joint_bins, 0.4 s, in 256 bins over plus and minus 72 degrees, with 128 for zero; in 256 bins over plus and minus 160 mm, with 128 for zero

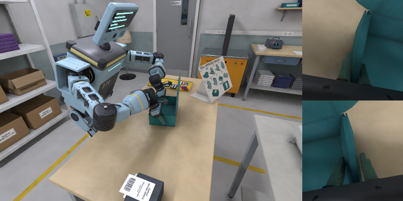R joints 102 37 -91 113 -132 75 -107, 533 -123 38, 46 9 -88, 14 -99 -2, 32. L joints 107 33 -100 115 -131 81 -84, 505 121 25, 44 5 -90, 13 -99 1, 9. Torso joints 398. Base. Camera 690 -885 650, -26 82 -51, 96 29 -2

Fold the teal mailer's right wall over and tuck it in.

127 128 127 127 127 127 128 1 128 128 128 128 128 128 128 0 128 128 128 128
